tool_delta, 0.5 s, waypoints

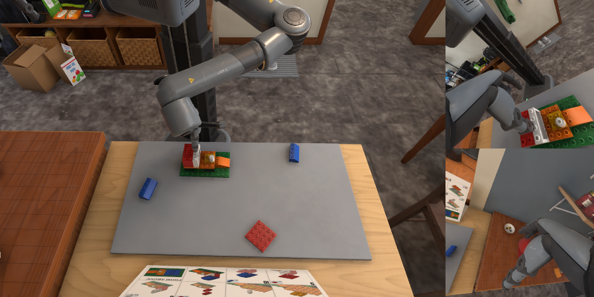R -420 267 481, 0 100 0, -45 0 -90, 96, tips 17 -13 122, 29 106 123, 6 107 125, -18 107 121. L -99 628 497, -1 100 0, 15 0 -99, 51, tips 17 0 123, 28 -92 125, 6 -44 75, -13 -40 66. Base. Camera 743, -1 81 58, 100 2 0

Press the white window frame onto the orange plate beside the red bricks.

R500501500t500500500 L501493506501500500501t500500500i501500500m500500500r500500500 B500500500
